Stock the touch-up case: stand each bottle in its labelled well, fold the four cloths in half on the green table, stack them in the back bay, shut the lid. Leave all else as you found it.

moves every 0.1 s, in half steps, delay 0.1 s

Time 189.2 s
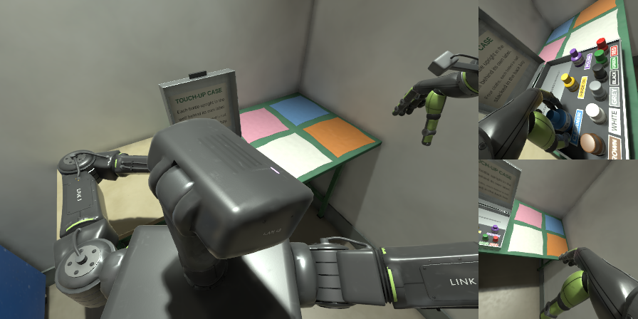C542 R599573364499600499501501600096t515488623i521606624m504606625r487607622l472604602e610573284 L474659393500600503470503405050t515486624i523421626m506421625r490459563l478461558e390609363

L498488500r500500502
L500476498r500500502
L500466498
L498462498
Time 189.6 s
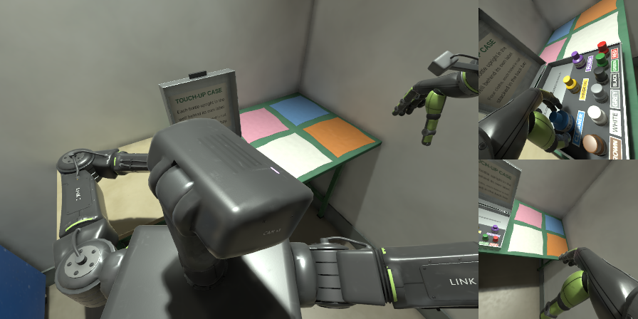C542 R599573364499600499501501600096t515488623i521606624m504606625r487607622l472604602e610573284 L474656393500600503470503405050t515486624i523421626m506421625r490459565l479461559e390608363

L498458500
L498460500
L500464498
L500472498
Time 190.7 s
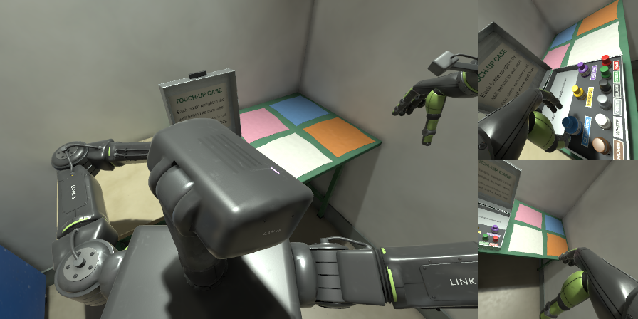C542 R599573364499600499501501600096t515488623i521606624m504606625r487607622l472604602e610573284 L474644393500600503470503405050t515486624i523421626m506421625r490459566l479461559e390602363

Rm502500500r502437471l505448499
Ri502500500m502500500r502445450l507437472
Rr502471451l505457452
Rr501494471
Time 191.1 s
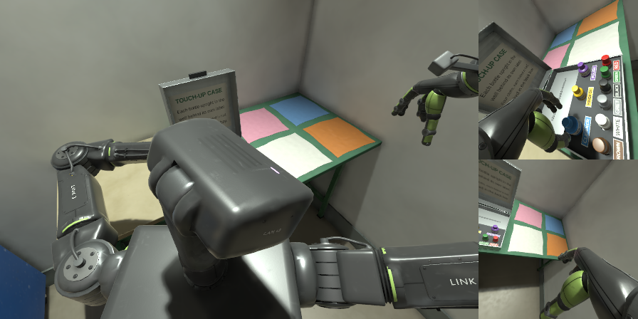C542 R599573364499600499501501600096t515488623i523605624m506606625r489545596l476554602e610573284 L474644393500600503470503405050t515486624i523421626m506421625r490459566l479461559e390602363

Rl500500481
Rr501501497
R492502503l501500498
R483506511500496500500r500501499 L498496498
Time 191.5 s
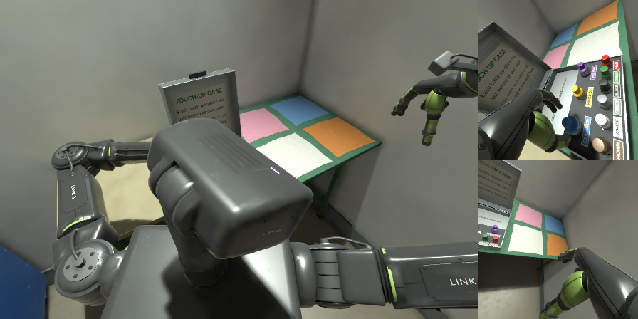C542 R599573364499600500501500600096t515488623i524605624m506606625r490540567l478539561e610573284 L474645393500600503470503405050t515486624i523421626m506421625r490459566l479461559e390602363

R471514520500494500500 L496492498
R460522529500492500500 L496490500e502486498
R449528536500490500500 L496488498
R441532543500488500500 L496486498
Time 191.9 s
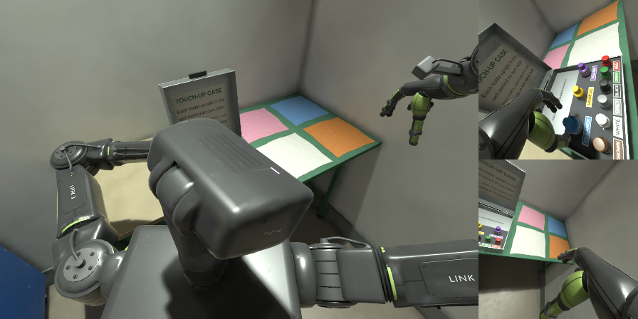C542 R593577368500600499497501600096t515488623i524605624m506606625r490541566l479539560e610573286 L474643393500600503470503405050t515486624i523421626m506421625r490459566l479461559e390601363

R439534545502488500500 L494484498
R437536547502488500500 L494484498
R437536547500486500500 L496486496
R437536545500486502500 L496486496
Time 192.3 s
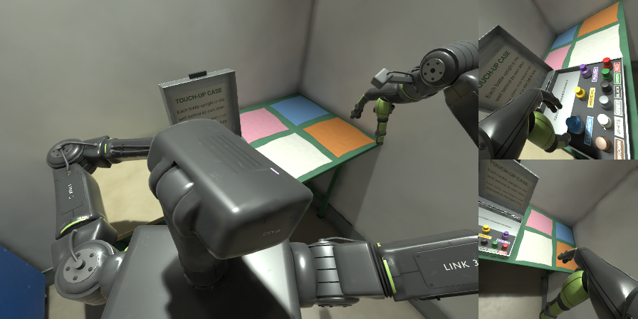C542 R581585378500600499488501599096t515488623i524605624m506606625r490541566l479539560e609569292 L474640393500600503470503405050t515486624i523421626m506421625r490459566l479461559e389599362

R437536545502488502500 L494486498
R435536543502488500500 L492486499
R435536541502486500500 L492488499
R433536539502486502500 L490488497
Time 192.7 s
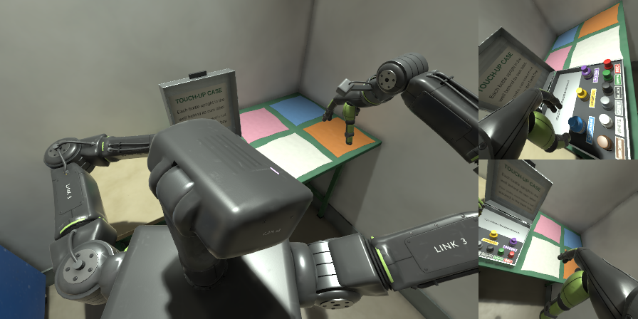C542 R567593389500600499478501597096t515488623i524605624m506606625r490541566l479539560e605564300 L473638393500600503470503405050t515486624i523421626m506421625r490459566l479461559e389598361

R438536535502488502500 L490490497
R444532528502490500500 L490492499500498500500
R452528524502492500500t500503501i500496501m500499500l500500499 L492492499500496500500
R455524521502492502500t500510502i500493502m500495500r500500498l500500498 L492492499498492500500
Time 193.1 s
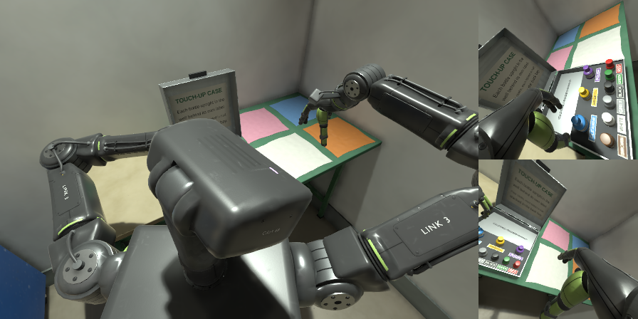C542 R554601397500600499469501595096t515488623i524605624m506606625r490541566l479539560e601560309 L471636393500600503471503404050t515486624i523421626m506421625r490459566l479461559e387597361

R457524517500492502500t500505501i500496501r500499500l500500499 L492494499498488500500t500499500
R459522515500492500500t500503501m500499500 L492496499500488500500
R459522515502492500500t500510502i500494501m500495501r500500499 L490496499500488500500
R457524515502492500500t500502500i500498500m500496500r500501500l500500501 L490496499500488500500
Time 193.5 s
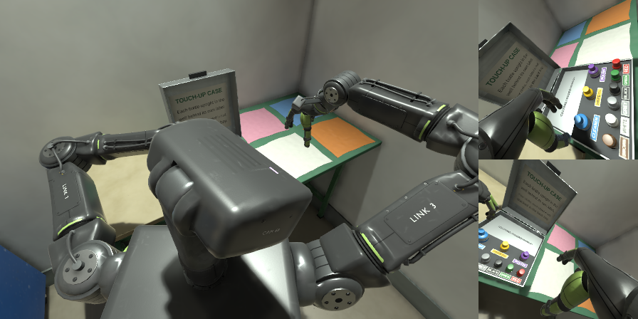C542 R545607402500600499463501593092t515494625i524600626m506602625r490540566l479539559e596557316 L469635393500600502478502402049t515485624i523421626m506421625r490459566l479461559e388596361

R457524513500492500500t500502500i500497500 L490496499500488500500i500501500m501501500
R459524513500492502500t500498498i500499499m500496499r500500501e489508537 L490496499500488500500
R459524513500492502500t500501499i500498499m500496500e495518540 L490496499500490500500
R459524513500492500500i500497499m500495500e493518541 L490496499498490500500
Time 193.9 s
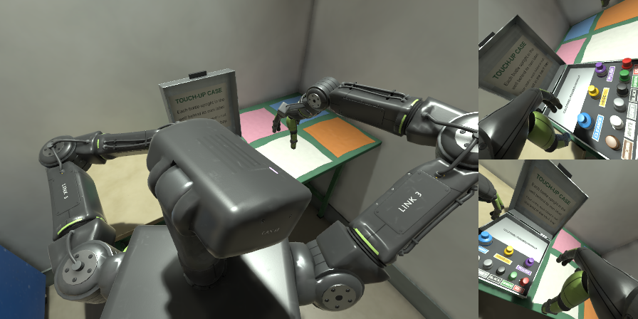C542 R536613405500600500457500590084t515498625i524596626m506598625r490540566l479539560e592557324 L467635393500600502488502401048t515485624i523422626m506421625r490459566l479461559e388595361

R457524511500492500500t500504500i500496500m500495500e491518541 L486496499498488500500t500499500
R457524511502492500500i500498500m500499500e491520541 L486498501500488500500
R457524511502492502500t500513501i500494501m500495500r500500499l500500499e489520539 L488498501500488500500
R457524511500492502500t500504500i500495500m500495500r499500500l501500500e487522539 L488498499500488500500
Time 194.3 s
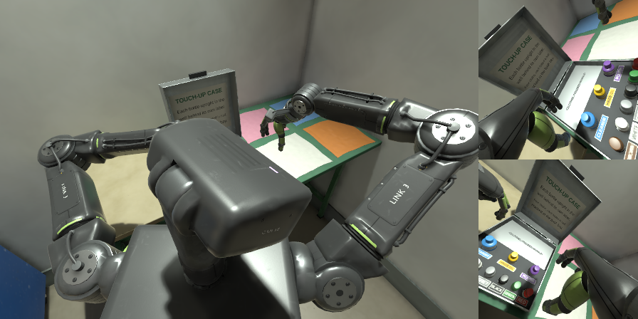C542 R527619409501600500452501587076t515501624i524592625m506592625r490540566l479539560e590561333 L465634394500600501496501400048t515485624i523422626m507422625r490459566l479461559e388594360

R457524511500492500500t500503500i500495500r500500501e483518539 L488498499500488500500m500501500
R457526509500492500500t500501499i500497500m500495500r500500501 L488498499500488500500
R457524509500492502500i500495500m500495500 L488498501498488500500
R459524511502492500500t500503500m500495500 L488498499498488500500
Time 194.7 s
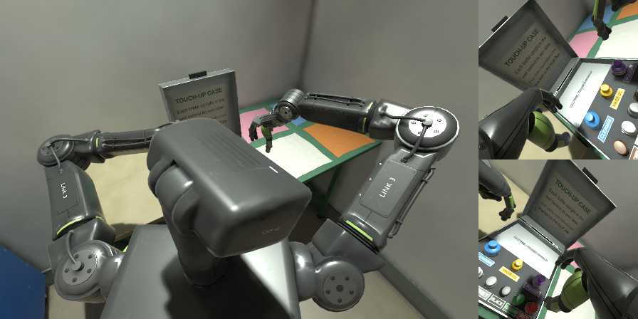C542 R517625412500600499446501584065t515507625i524587625m506587625r490540566l479539560e586564342 L462634394500600501505501400047t515484624i523422626m507422625r490459566l479461559e388594360

R459524511502492500500t500505500i500496500m500495500 L488498499500488500500i500501500
R457526509500492500500i500495500m500495500e479528538 L488498499500488500500
R461522509500492502500t500504500i500495500m501495500e491546541 L488498501500490500500
R471518508500494502500t500504500e497550536 L492498501500492500500
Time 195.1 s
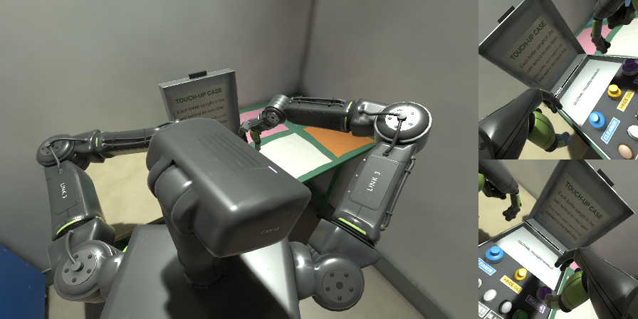C542 R508631415501600500441501581054t515512624i524581626m506581625r490540566l479539560e580567349 L459634394500600500515500401047t515484624i523423626m507423625r490459566l479461559e388594360

R480510506t500505500i500497500m500497500r500500499l500500499e500538524 L496496498500494500500
R492504501t500514498i499493499m500493498r500500497l500500498
Rt500503500i500498500m500498500r500500499l500500499
Rt500498500i500501500m500502500r500500501l500500501 L500498498
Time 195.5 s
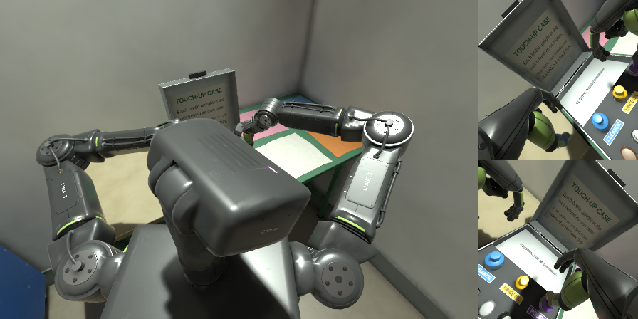C542 R503634416500600499439500579042t515518624i523576625m506575625r490540565l479539559e580575354 L458634395500600500519500402047t515484624i523423626m507423625r490459566l479461559e388594360

Rm500504501
Rl500500501
hold
R500498496500498500500
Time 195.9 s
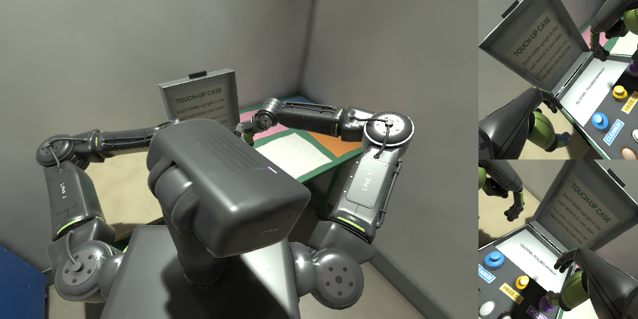C542 R503634416500600500439500579045t515517624i523576625m506577625r490540566l479539560e580575354 L458634395500600500519500402047t515484624i523423626m507423625r490459566l479461559e388594360

L502498498
hold
hold
hold
B501498500
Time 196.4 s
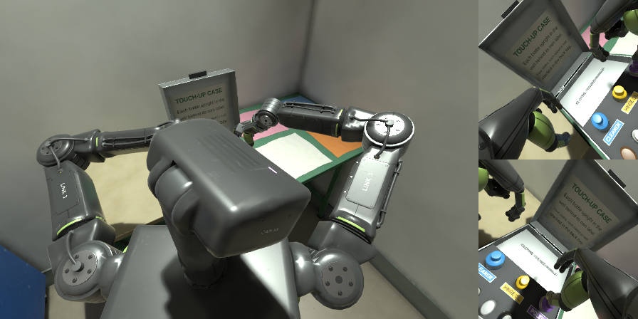C542 R503634416500600500438500579045t515517624i523577625m506577625r490540566l479539560e580575354 L458634395500600500519500402047t515484624i523423626m507423625r490459566l479461559e388594360

B504492501
B508483503
B512473504
R508500501 B515465505
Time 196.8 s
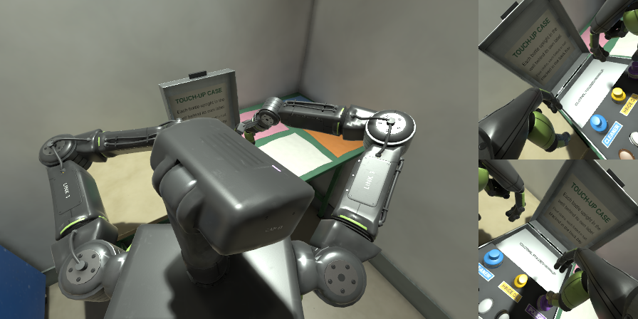C542 R505634417500600500438500578045t515517624i523577625m506577625r490540566l479539560e584575357 L460634396500600500520500402047t515484624i523423626m507423625r490459566l479461559e391594361

B519458506
L502498498 B522451507
B524446508
B526443509
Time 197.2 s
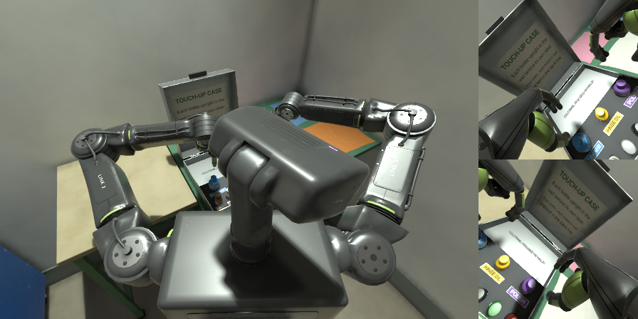C542 R521634426500600500436500577045t515517624i523577625m506577625r490540566l479539560e600575366 L477634404500600500521500402047t515484624i523423626m507423625r490459566l479461559e408594368

B528440509
B528439509
B527439509
B527441509
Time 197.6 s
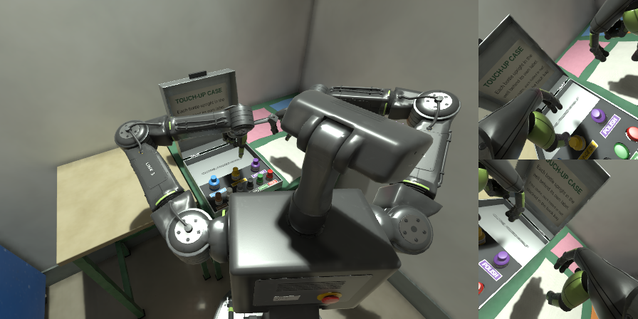C542 R544634439500600500434500575045t515517624i523577625m506577625r490540566l479539560e624575382 L500634416500600500524500403047t515484624i523423626m507423625r490459566l479461559e432594378

B526444508
B523448507
B521454507
B518461506
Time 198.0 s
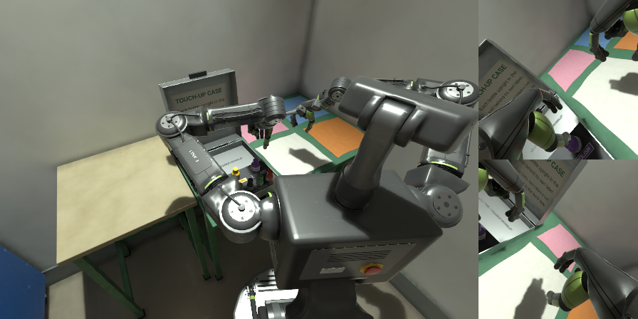C542 R565634452500600499432500574045t515517624i523577625m506577625r490540566l479539560e647575396 L523634428500600499526500404047t515484624i523423626m507423625r490459566l479461559e454594388

B514468505
B510476504
B507486502
B503494501
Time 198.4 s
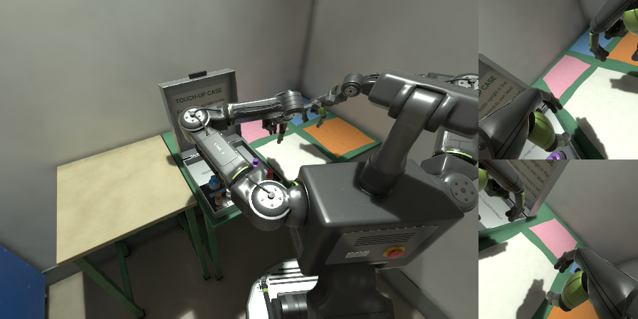C542 R577634460500600499431500573045t515517624i523577625m506577625r490540566l479539560e659575405 L535634435499600499528500404047t515484624i523423626m507423625r490459566l479461559e467594393

hold
hold
hold
hold
